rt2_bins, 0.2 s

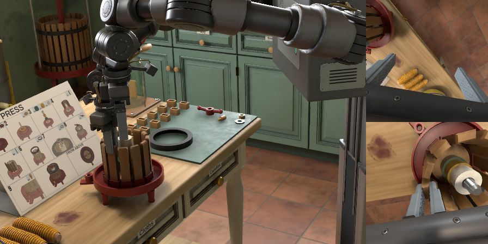R 636 -55 179, 0 0 -100, -59 -81 0, 11. L 594 152 331, 0 0 -100, 0 100 0, 110. Base. Camera 573 1552 916, -8 -92 -39, -99 12 -6

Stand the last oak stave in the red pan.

0 127 128 124 128 128 128 176 128 128 128 128 128 128 0 128 128 128
